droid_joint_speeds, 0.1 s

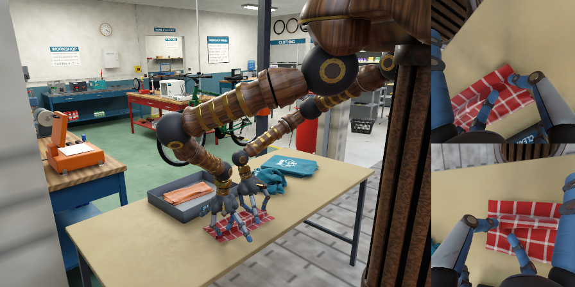R joints 19 63 -116 74 75 -77 21, 579 -86 45, -23 -20 -95, 69 65 -31, 35, tips 0 -28 179, 146 0 158, 0 27 179, -146 0 158. L joints 35 71 -130 94 63 -55 -12, 567 155 42, 0 0 -100, -7 100 0, 35, tips 0 28 179, 146 0 157, 0 -27 179, -144 0 159. Torso joints 573. Base. Camera -267 910 789, 72 -62 -29, -66 -75 -3

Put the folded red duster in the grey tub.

[0.40, 0.15, -0.08, 0.74, -0.37, 0.26, 0.06, 0.82, 0.000, 0.000, 0.000, 0.000, 0.000, 0.000, 0.000, 0.000, 0.000, 0.000, 0.000, 0.000, 0.09, 0.14, 0.07, 0.19, 0.07, -0.04, -0.13, 0.82, 0.000, 0.000, 0.000, 0.000, 0.000, 0.000, 0.000, 0.000, 0.000, 0.000, 0.000, 0.000, -0.001, 0.000, 0.000, 0.00]
